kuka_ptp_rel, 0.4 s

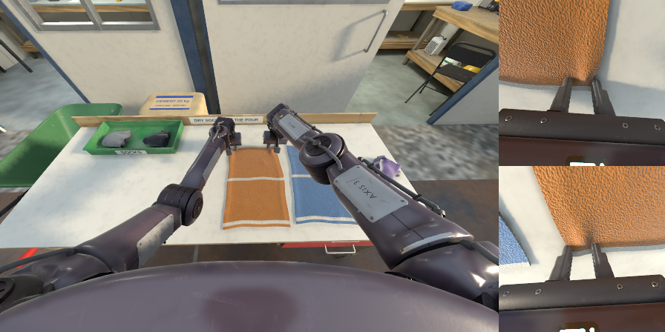R joints 75 -8 -127 10 -49 23 126, 713 -117 838, 28 5 -96, -2 100 5, 28. L joints 44 -9 -9 41 4 -69 11, 701 88 837, 28 -4 -96, -2 100 -5, 28. Torso joints 785. Base. Head 0 54. Camera 129 0 1486, 58 0 -81, 0 -100 0

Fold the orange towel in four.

R: PTP_REL {A1 -0.04, A2 -0.47, A3 -1.60, A4 -0.02, A5 0.47, A6 0.84, A7 1.46}
R: GRIP(17.9)
L: PTP_REL {A1 -0.06, A2 -0.13, A3 -0.45, A4 0.03, A5 0.30, A6 0.15, A7 0.17}
L: GRIP(17.9)
